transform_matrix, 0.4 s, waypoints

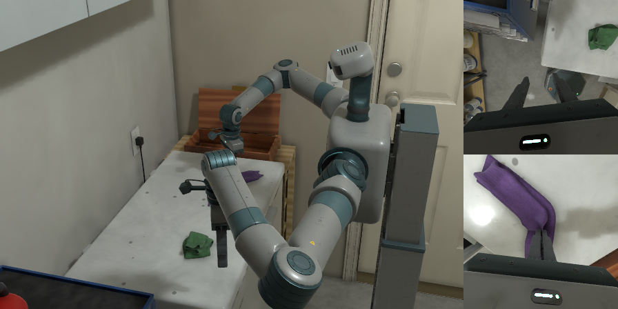R 522 -256 880, 0 0 -100, 64 -77 0, 3. L 342 423 1043, 0 0 -100, 33 -94 0, 63. Base. Camera 5 1402 1854, 27 -85 -45, -96 -29 -2
right matrix: 0.770 0.639 -0.003 0.522 0.639 -0.770 0.000 -0.256 -0.002 -0.002 -1.000 0.880; gripper: 0.003
left matrix: 0.944 0.329 0.000 0.342 0.329 -0.944 -0.004 0.423 -0.001 0.003 -1.000 1.043; gripper: 0.063
base: 0.000 0.000 0.000

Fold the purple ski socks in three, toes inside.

right matrix: 0.770 0.638 0.001 0.529 0.638 -0.770 0.002 -0.258 0.002 -0.001 -1.000 0.878; gripper: 0.000
left matrix: 0.945 0.329 0.000 0.342 0.329 -0.944 -0.004 0.423 -0.001 0.003 -1.000 1.043
